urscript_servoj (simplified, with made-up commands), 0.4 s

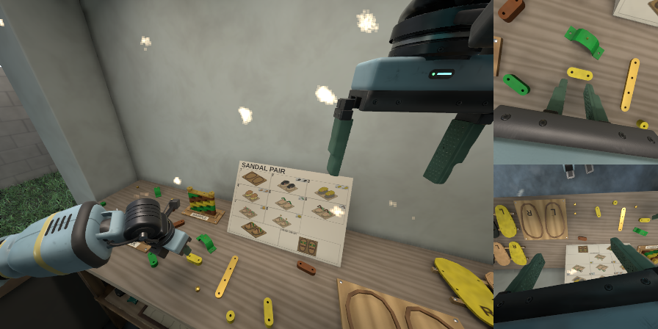R joints 148 28 -78 91 -57 115 -107, 412 -129 451, 0 0 -100, 0 100 0, 110. L joints 92 60 -74 119 -117 76 45, 508 271 88, 37 -8 -93, -22 -98 -1, 29. Torso joints 427. Base. Camera 194 15 548, 89 15 -43, 16 -99 0
right: servoj([2.5813, 0.4881, -1.3576, 1.5833, -0.9956, 2.0084, -1.8590])
right: rq_move(0)
left: servoj([1.6064, 1.0533, -1.2887, 2.0690, -2.0458, 1.3340, 0.7934])
left: rq_move(189)
set_torso([0.427])
set_base([0.000, 0.000, 0.0000])

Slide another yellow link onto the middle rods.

right: servoj([2.5811, 0.4888, -1.3575, 1.5841, -0.9954, 2.0079, -1.8588])
left: servoj([1.5669, 1.0002, -1.3110, 2.0387, -2.1070, 1.3107, 0.8213])
